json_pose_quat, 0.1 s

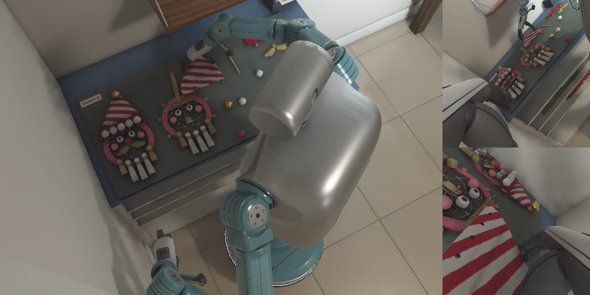R 562 -259 66, 4 -3 -100, 65 76 1, 96, tips 16 -13 122, 21 108 123, 4 99 125. L 179 409 281, 0 0 -100, -77 64 0, 96, tips 15 12 123, 21 -106 124, 4 -106 125. Base. Camera -78 497 1553, 23 -32 -92, -84 -55 -2
{"right": {"position": [0.562, -0.259, 0.066], "rotation": [0.025, 0.346, 0.938, -0.006], "gripper": 0.096, "thumb": [0.016, -0.013, 0.122], "index": [0.021, 0.108, 0.123], "middle": [0.004, 0.099, 0.125]}, "left": {"position": [0.179, 0.409, 0.281], "rotation": [0.000, 0.423, -0.906, -0.001], "gripper": 0.096, "thumb": [0.015, 0.012, 0.123], "index": [0.021, -0.106, 0.124], "middle": [0.004, -0.106, 0.125]}, "base": [0.000, 0.000, 0.000]}

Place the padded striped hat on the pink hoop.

{"right": {"position": [0.580, -0.210, 0.067], "rotation": [0.017, 0.346, 0.938, -0.004], "gripper": 0.086, "thumb": [0.014, -0.009, 0.123], "index": [0.021, 0.101, 0.125], "middle": [0.004, 0.094, 0.125]}, "left": {"position": [0.179, 0.410, 0.281]}}
